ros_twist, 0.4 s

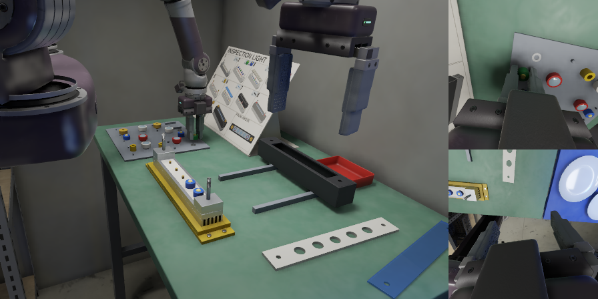R 369 -332 288, 0 1 -100, 28 -96 -1, 94. L 481 292 22, 0 0 -100, -100 -2 0, 21. Base. Camera 81 -643 405, 44 81 -39, 89 -46 5

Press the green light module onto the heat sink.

right_twist: {linear: {x: 0.000, y: 0.000, z: 0.000}, angular: {x: 0.00, y: 0.00, z: 0.00}}
right_gripper: {position: 0.094}
left_twist: {linear: {x: -0.024, y: -0.041, z: 0.183}, angular: {x: 0.00, y: 0.00, z: 0.00}}
left_gripper: {position: 0.000}
cmd_vel: {linear: {x: 0.000, y: 0.000}, angular: {z: 0.000}}
